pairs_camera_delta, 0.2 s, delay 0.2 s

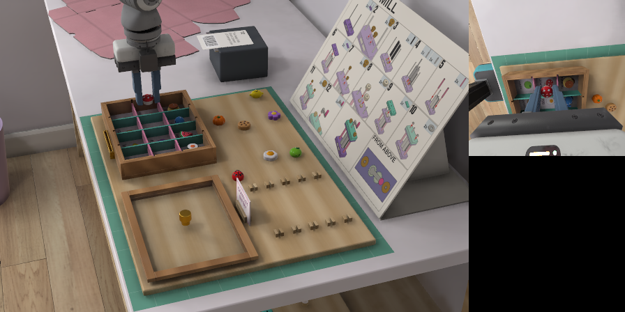R -172 -117 1488, 0 83 55, 95 -17 25, 23. Base. Camera 795, -1 -83 -56

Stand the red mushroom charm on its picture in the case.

position x=-1 y=+7 z=+4 grip=-4
